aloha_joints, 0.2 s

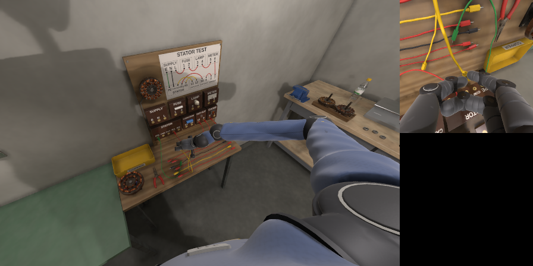R joints 54 51 -84 112 -25 -35 31, 768 -117 152, 57 40 -72, -9 90 43, 0, tips 0 -9 174, 15 10 174, -15 -25 120. Torso joints 934. Base. Head -20 45. Camera 133 -35 931, 66 -23 -72, -34 -94 0
[0.946, 0.893, -1.465, 1.963, -0.437, -0.606, 0.542, 0.00, 0.000, -0.009, 0.174, 0.015, 0.010, 0.174, -0.015, -0.025, 0.120, 0.934, 0.000, 0.000, 0.000, -0.342, 0.792]

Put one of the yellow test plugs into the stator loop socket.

[0.928, 0.884, -1.444, 1.888, -0.409, -0.633, 0.596, 0.00, 0.000, 0.010, 0.163, 0.015, -0.010, 0.163, -0.015, -0.025, 0.120, 0.934, 0.000, 0.000, 0.000, -0.342, 0.792]
